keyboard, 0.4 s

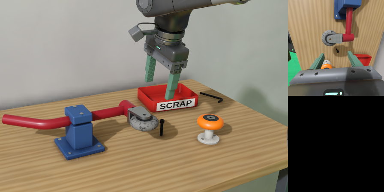R 50 310 841, -10 98 17, -56 -19 81, 77. Base. Camera 476, 2 37 93, 100 -4 0

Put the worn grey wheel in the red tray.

> a9 f11 s24 k1 e39 j12 z19
